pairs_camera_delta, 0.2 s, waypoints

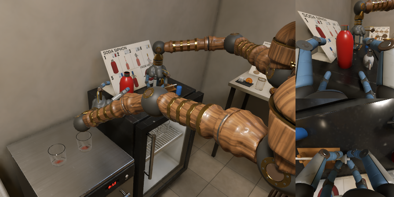R 51 -59 1438, -6 85 52, -98 -15 13, 26, tips 0 -22 179, 23 0 179, 0 23 179, -23 0 179. L -170 -10 1220, 46 -44 78, 67 -40 -62, 157, tips 0 89 179, 88 0 179, 0 -88 179, -88 0 179. Base. Camera 724, 6 -85 -52

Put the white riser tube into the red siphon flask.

R: position x=+0 y=+0 z=+0 rotation rx=-0.3 ry=+0.7 rz=+0.4 grip=-18 thumb thumb_x=+0 thumb_y=+2 thumb_z=+0 index index_x=-4 index_y=+0 index_z=+0 middle middle_x=+0 middle_y=-6 middle_z=+0 ring ring_x=+3 ring_y=+0 ring_z=+0 | L: position x=+0 y=+0 z=+1 rotation rx=-0.4 ry=-0.1 rz=+0.0 grip=-1 thumb thumb_x=+0 thumb_y=+0 thumb_z=+0 index index_x=+0 index_y=+0 index_z=+0 middle middle_x=+0 middle_y=+0 middle_z=+0 ring ring_x=+0 ring_y=+0 ring_z=+0 | base forward=+0 left=+0 turn_left=+0.0
